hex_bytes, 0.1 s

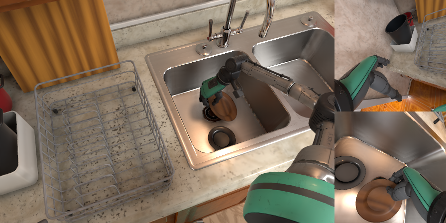R 178 853 558, 25 97 2, -97 25 -8, 0, tips 16 44 121, 21 57 124, 4 58 123, -12 58 121, -28 61 109. L -254 462 -13, 0 100 0, 90 0 -43, 96, tips 15 12 123, 21 -106 124, 4 -106 125, -13 -107 122, -28 -104 102. Camera 914, -1 85 52, 100 1 0

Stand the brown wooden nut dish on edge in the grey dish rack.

8047AE75B800800800FFF8008008008037EF7F88047F27FB800800800800800800800800800800800800000800800800800800800800800800800800800800800800
